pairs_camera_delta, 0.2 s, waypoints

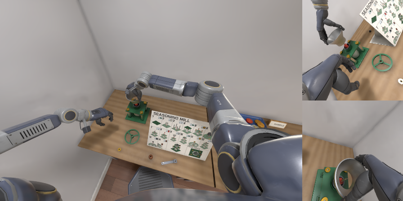R -124 -36 729, 0 62 79, -71 -55 43, 96, tips 15 -18 119, 21 113 120, 4 110 123, -13 107 121, -27 103 103. L -284 137 648, 0 62 78, -70 56 -45, 34, tips 15 -22 124, 24 -71 126, 7 -71 125, -10 -40 66, -21 -39 60. Base. Camera 816, 0 -62 -79

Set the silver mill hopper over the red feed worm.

R: position x=+0 y=+17 z=+22 rotation rx=+0.0 ry=-0.4 rz=+0.2 thumb thumb_x=-2 thumb_y=+7 thumb_z=+2 index index_x=-2 index_y=-13 index_z=+4 middle middle_x=+1 middle_y=-7 middle_z=+2 ring ring_x=+2 ring_y=-5 ring_z=+2 little little_x=+0 little_y=+1 little_z=+0 | L: position x=+1 y=+0 z=+0 rotation rx=+0.0 ry=-0.1 rz=+0.1 thumb thumb_x=+0 thumb_y=+0 thumb_z=+0 index index_x=+0 index_y=-1 index_z=+0 ring ring_x=+0 ring_y=+0 ring_z=-1 little little_x=+0 little_y=+0 little_z=+0 | base forward=+0 left=+0 turn_left=+0.0
